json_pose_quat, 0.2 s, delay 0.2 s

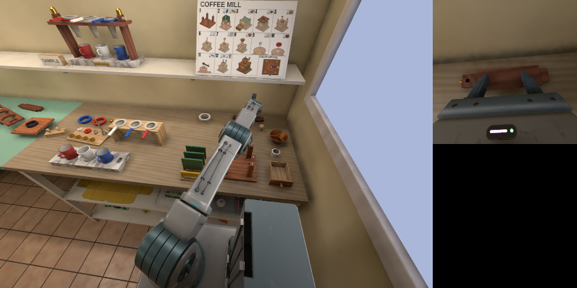R -173 -830 894, -1 -68 -73, -100 1 1, 71. Base. Head -83 46. Camera -67 69 1533, 8 -69 -72, -99 -12 0
{"arm": {"position": [-0.173, -0.830, 0.894], "rotation": [0.261, 0.658, -0.660, 0.254], "gripper": 0.071}, "base": [0.000, 0.000, 0.000], "head": [-1.449, 0.800]}

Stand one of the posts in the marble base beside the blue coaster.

{"arm": {"position": [-0.157, -0.827, 0.888], "rotation": [0.255, 0.674, -0.643, 0.260]}, "base": [0.000, 0.000, -0.001]}
